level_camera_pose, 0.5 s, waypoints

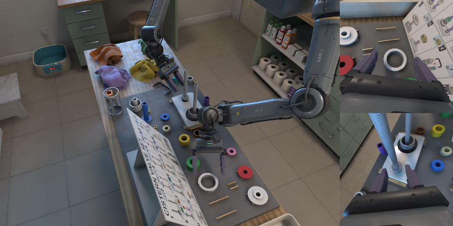R 26 815 942, 56 68 -47, -64 0 -77, 47. L 126 842 486, 0 68 -73, -100 0 0, 94. Base. Camera 1697, -2 73 68, 100 2 0
R506704485556568453436500423047 L531711372500568427400500500094 B500500500

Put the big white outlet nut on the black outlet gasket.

R507704485556568453436500423047 L531721367500568427400500500094
